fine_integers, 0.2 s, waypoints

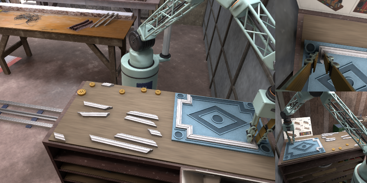R 871 281 56, 0 0 -100, -44 -90 0, 24. Base. Camera 1277 -378 786, -74 21 -64, 26 96 1
87119,28139,5598,-30555,7146,53,2392,0,0,0

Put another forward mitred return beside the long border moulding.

87114,28168,5281,-30589,7018,-11,1551,-23,-47,-1
